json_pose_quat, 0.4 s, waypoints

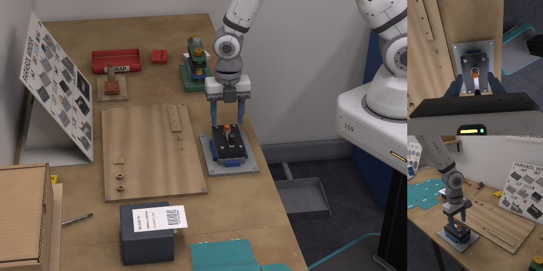R 363 -289 89, -1 1 -100, -87 49 1, 58. Base. Camera 1316 889 1020, -50 -67 -54, -80 60 0
{"arm": {"position": [0.363, -0.289, 0.089], "rotation": [0.002, 0.507, -0.862, -0.005], "gripper": 0.058}, "base": [0.000, 0.000, 0.000]}

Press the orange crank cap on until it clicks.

{"arm": {"position": [0.364, -0.288, 0.077], "gripper": 0.052}}
